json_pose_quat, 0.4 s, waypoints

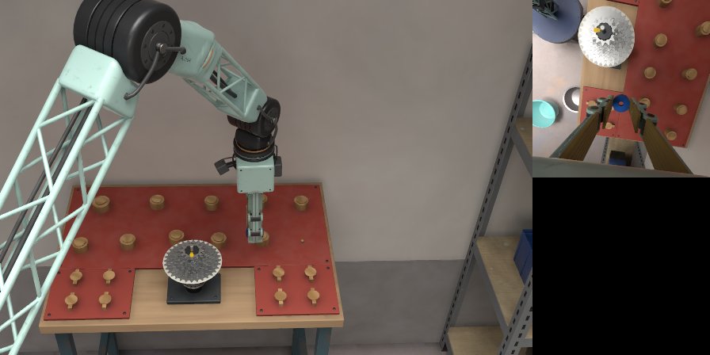R 688 -485 150, 1 -2 -100, 100 3 1, 40. Base. Camera -514 -428 1343, 76 -5 -65, -4 -100 3
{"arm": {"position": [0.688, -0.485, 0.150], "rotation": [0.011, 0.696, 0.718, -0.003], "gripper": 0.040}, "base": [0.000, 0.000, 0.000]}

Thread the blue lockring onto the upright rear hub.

{"arm": {"position": [0.656, -0.407, 0.192], "rotation": [0.001, 0.471, 0.882, -0.001], "gripper": 0.030}}
